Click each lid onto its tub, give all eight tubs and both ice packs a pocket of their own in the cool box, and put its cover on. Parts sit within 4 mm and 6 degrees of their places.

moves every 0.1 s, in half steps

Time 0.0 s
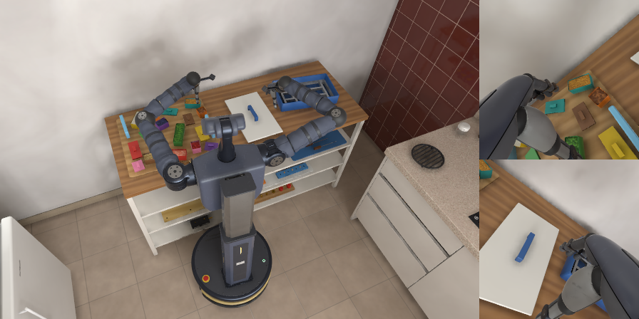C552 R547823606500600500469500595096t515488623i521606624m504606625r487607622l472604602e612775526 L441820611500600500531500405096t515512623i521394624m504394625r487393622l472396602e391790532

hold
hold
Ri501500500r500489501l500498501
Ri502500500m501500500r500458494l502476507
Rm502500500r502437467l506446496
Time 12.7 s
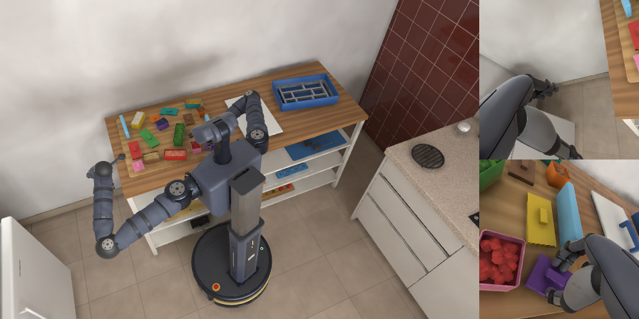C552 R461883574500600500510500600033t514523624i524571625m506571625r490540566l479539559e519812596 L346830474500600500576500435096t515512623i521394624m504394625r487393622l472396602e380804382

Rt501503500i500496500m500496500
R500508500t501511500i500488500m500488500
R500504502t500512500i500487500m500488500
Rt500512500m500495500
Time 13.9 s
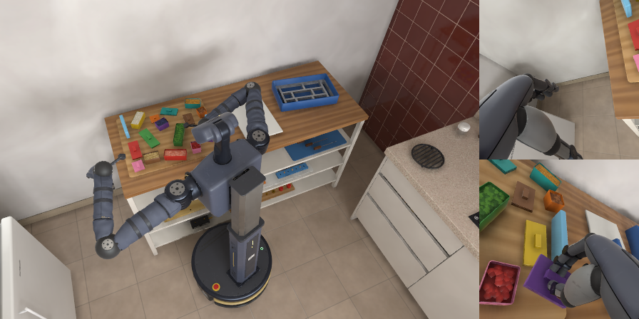C552 R456865576500600500504500600010t515534624i523559625m507559625r490540561l479540555e519798596 L346830474500600500576500435096t515512623i521394624m504394625r487393622l472396602e380804382

R402494552500472500500l500500498e466492496
R389500558500468500500r500501497l500500498e458496495
R384500560500466502500e458510495
R384500560500466502500l500501498
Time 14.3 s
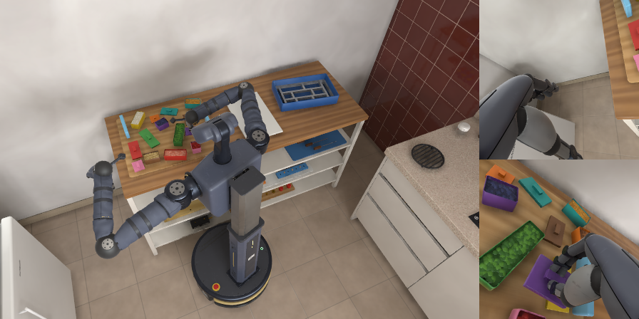C552 R430864590501600500479501598010t515534624i523559625m507559625r490541558l479540553e510798595 L346830474500600500576500435096t515512623i521394624m504394625r487393622l472396602e379804382

R386500562502468502500
R386500562502468502500r500501499
R386502562502466502500e440512484
R386502560502466502500e433508476
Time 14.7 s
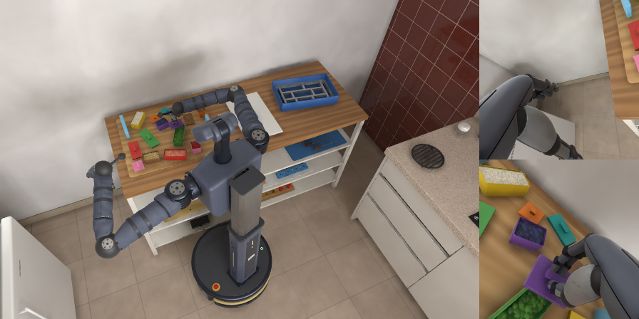C552 R405864603501600500455501589010t515534624i523559625m507559625r490542557l478541551e497800592 L346830475500600500576500435096t515512623i521394624m504394625r487393622l472396602e380804382

R389500558502468502500r499501499l500501500e426516471 Le500502500
R400502552502472502500e430524468
R420504543502476502500
R451514528502484502500
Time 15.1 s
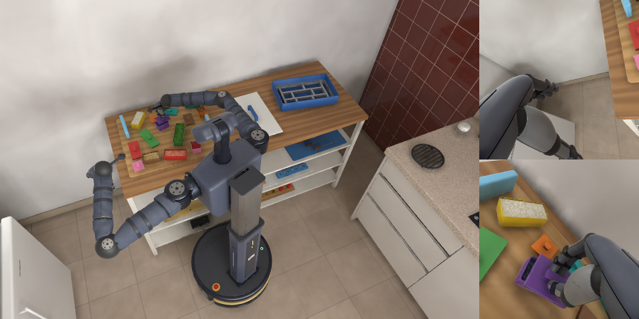C552 R385865613501600500439500579010t515534624i523559625m507559625r490542556l478542551e482804585 L346830474500600500576500435096t515512623i521394624m504394625r487393622l472396602e380804382

R475514514502492502500
R491512507
hold
hold
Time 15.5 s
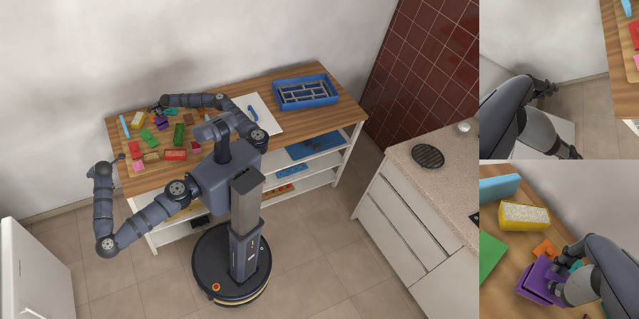C552 R383867614500600501437499578010t515534624i523559625m507559625r490542556l478542551e478807583 L346830474500600500576500435096t515512623i521394624m504394625r487393622l472396602e380804382

hold
R500518498500498500500
R500534498500496500500
R500532498
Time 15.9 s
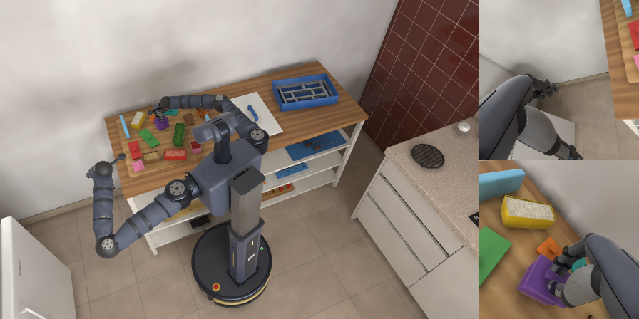C552 R383871614500600501436499577010t515534624i523559625m507559625r490542556l478542551e478809583 L346830474500600500576500435096t515512623i521394624m504394625r487393622l472396602e380804382

R500522500
R500520500
R500520498
R500526498
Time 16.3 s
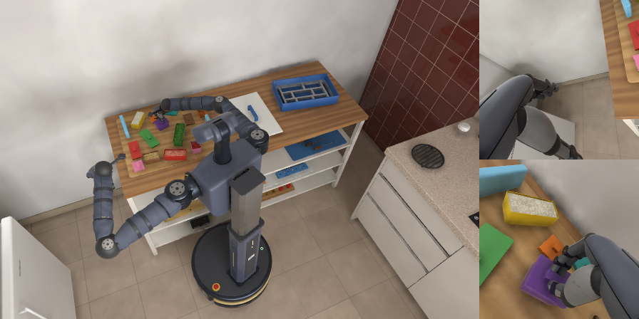C552 R383874614499600501436498577010t515534624i523559625m507558625r490542556l478542551e478811582 L346830474500600500576500435096t515512623i521394624m504394625r487393622l472396602e380804382

R500538500
R500538500
R500538500
hold
hold
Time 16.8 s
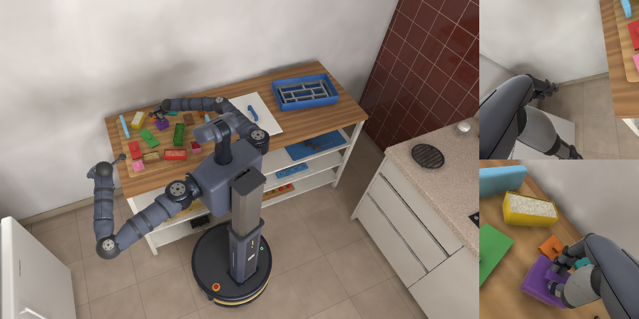C552 R383874614498600501436498577010t515533623i523559625m507558625r490542556l478542551e478812582 L347830474499600500576501435096t515512623i521394624m504394625r487393622l472396602e380804382

R500520500t502521492i499489496m498490495r500501500
R500506500t501507498i500496499m499496499r500501500e504490501
R500498498t500499500i500501500m500501500r500499500
R500492498t500498500i499503500m501502500r500499500
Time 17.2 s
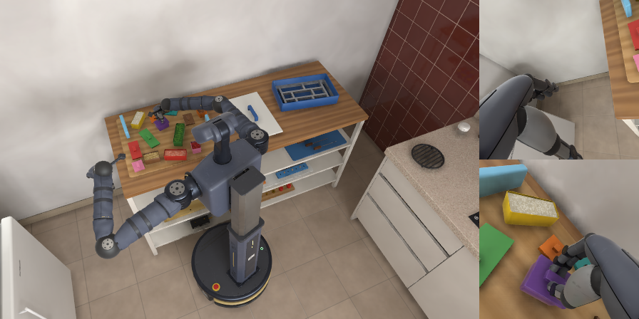C552 R383874614500600501436499577012t515532624i524559625m507559625r490543556l478542551e478810582 L346831475500600500576500435096t515512623i521394624m504394625r487393622l472396602e379805382

R501478494500498500500t500498500i499504500m501503500
R498464488500494500500t500497500i500504500m501504500
R490468466500482500500t500495500i500506500m500508500r500499502l501498502
R480478438500468500500i501505500m499506500r500499506l500499503
